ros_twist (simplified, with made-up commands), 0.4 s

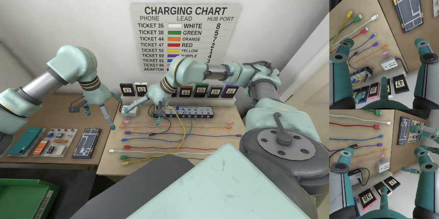R 430 -162 182, 33 52 -79, 79 30 53, 142, tips 0 -81 147, 70 40 147, -69 40 147. L 505 -22 171, 0 0 -100, 54 84 0, 142, tips 0 81 147, 70 -41 147, -70 -40 147. Base. Head -33 50. Camera 91 -44 598, 54 -35 -77, -54 -84 0

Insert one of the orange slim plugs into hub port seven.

right_twist: {linear: {x: 0.003, y: -0.017, z: 0.000}, angular: {x: 0.00, y: 0.00, z: -0.05}}
right_gripper: {position: 0.110}
right_thumb: {thumb_x: 0.000, thumb_y: 0.026, thumb_z: 0.001}
right_index: {index_x: -0.035, index_y: -0.018, index_z: 0.001}
right_middle: {middle_x: 0.034, middle_y: -0.021, middle_z: 0.001}
left_twist: {linear: {x: 0.062, y: -0.029, z: -0.162}, angular: {x: 0.00, y: 0.00, z: -0.02}}
left_gripper: {position: 0.110}
left_thumb: {thumb_x: 0.000, thumb_y: -0.028, thumb_z: 0.001}
left_index: {index_x: -0.036, index_y: 0.021, index_z: 0.001}
left_middle: {middle_x: 0.034, middle_y: 0.021, middle_z: 0.001}
cmd_vel: {linear: {x: 0.000, y: 0.000}, angular: {z: 0.000}}
head: {pan: 0.00, tilt: 0.00}
